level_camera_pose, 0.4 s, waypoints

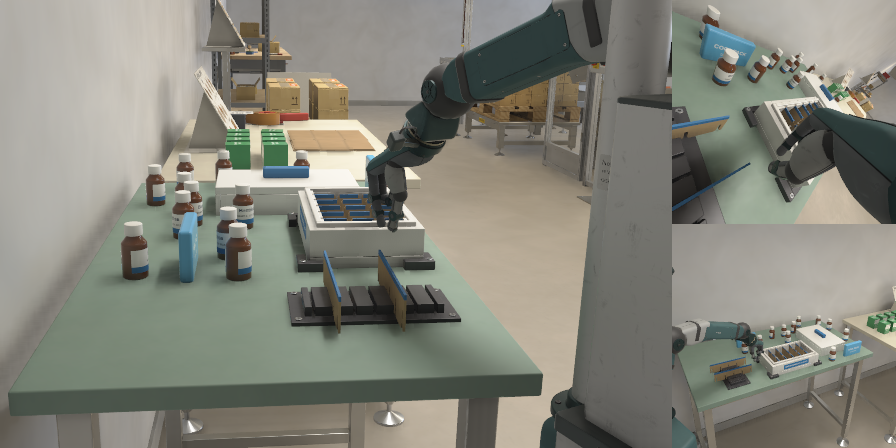R 84 298 1150, 1 100 1, -55 0 84, 4, tips 15 33 124, 15 61 126, 6 44 74. Base. Camera 393, 0 26 97, 100 -2 0
R521575538501600501445500584004t500500500i500500500m500500500 B500500500

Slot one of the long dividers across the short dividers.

R521574538501600501446500584005i500501500m501499500 B569505582
